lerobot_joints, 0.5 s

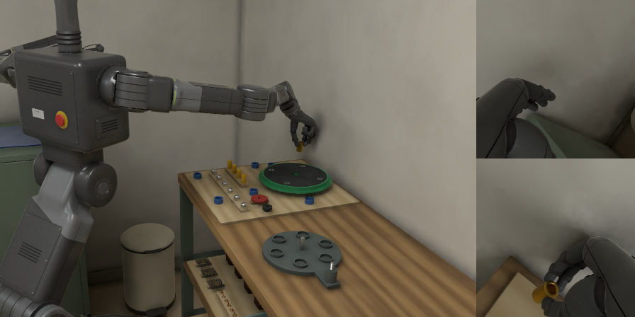R joints 79 40 -85 56 -126 59 -126, 667 -392 93, 0 0 -100, 88 -48 0, 14, tips 14 32 124, 24 62 126, 5 59 124, -10 41 57, -21 40 52. L joints 34 81 -19 123 57 -91 64, 401 428 224, 0 0 -100, -85 -53 0, 96, tips 15 12 123, 21 -106 124, 4 -106 125, -13 -107 122, -28 -104 102. Torso joints 353. Base. Camera -909 -1147 668, 79 51 -35, 55 -83 3
{"right_j1.pos": 79.3, "right_j2.pos": 39.9, "right_j3.pos": -84.6, "right_j4.pos": 55.7, "right_j5.pos": -125.7, "right_j6.pos": 59.0, "right_j7.pos": -125.6, "right_grip.pos": 14, "right_thumb_x.pos": 14.4, "right_thumb_y.pos": 31.7, "right_thumb_z.pos": 123.6, "right_index_x.pos": 23.8, "right_index_y.pos": 61.9, "right_index_z.pos": 125.9, "right_middle_x.pos": 5.4, "right_middle_y.pos": 59.0, "right_middle_z.pos": 124.1, "right_ring_x.pos": -10.1, "right_ring_y.pos": 40.9, "right_ring_z.pos": 57.4, "right_little_x.pos": -21.2, "right_little_y.pos": 40.3, "right_little_z.pos": 52.1, "left_j1.pos": 34.0, "left_j2.pos": 81.1, "left_j3.pos": -19.5, "left_j4.pos": 123.2, "left_j5.pos": 57.4, "left_j6.pos": -90.9, "left_j7.pos": 64.2, "left_grip.pos": 100, "left_thumb_x.pos": 15.0, "left_thumb_y.pos": 12.0, "left_thumb_z.pos": 123.1, "left_index_x.pos": 21.1, "left_index_y.pos": -105.7, "left_index_z.pos": 124.2, "left_middle_x.pos": 4.0, "left_middle_y.pos": -106.2, "left_middle_z.pos": 125.3, "left_ring_x.pos": -12.6, "left_ring_y.pos": -106.9, "left_ring_z.pos": 121.5, "left_little_x.pos": -28.2, "left_little_y.pos": -104.4, "left_little_z.pos": 102.2, "t1.pos": 352.5, "forward.pos": 0.0, "left.pos": 0.0, "turn_left.pos": 0.0}

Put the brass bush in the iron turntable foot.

{"right_j1.pos": 80.4, "right_j2.pos": 59.0, "right_j3.pos": -84.6, "right_j4.pos": 83.1, "right_j5.pos": -129.5, "right_j6.pos": 71.8, "right_j7.pos": -108.2, "right_grip.pos": 0, "right_thumb_x.pos": 17.3, "right_thumb_y.pos": 44.4, "right_thumb_z.pos": 119.7, "right_index_x.pos": 22.3, "right_index_y.pos": 51.5, "right_index_z.pos": 122.6, "right_middle_x.pos": 5.6, "right_middle_y.pos": 56.8, "right_middle_z.pos": 123.3, "right_ring_x.pos": -10.2, "right_ring_y.pos": 42.2, "right_ring_z.pos": 55.9, "right_little_x.pos": -21.5, "right_little_y.pos": 41.8, "right_little_z.pos": 50.6, "left_j1.pos": 34.0, "left_j2.pos": 81.0, "left_j3.pos": -19.5, "left_j4.pos": 123.1, "left_j5.pos": 57.3, "left_j6.pos": -91.0, "left_j7.pos": 64.1, "left_grip.pos": 100, "left_thumb_x.pos": 15.0, "left_thumb_y.pos": 12.0, "left_thumb_z.pos": 123.1, "left_index_x.pos": 21.1, "left_index_y.pos": -105.6, "left_index_z.pos": 124.2, "left_middle_x.pos": 4.0, "left_middle_y.pos": -106.2, "left_middle_z.pos": 125.3, "left_ring_x.pos": -12.6, "left_ring_y.pos": -106.9, "left_ring_z.pos": 121.5, "left_little_x.pos": -28.2, "left_little_y.pos": -104.3, "left_little_z.pos": 102.2, "t1.pos": 352.5, "forward.pos": 0.1, "left.pos": 0.0, "turn_left.pos": 0.0}
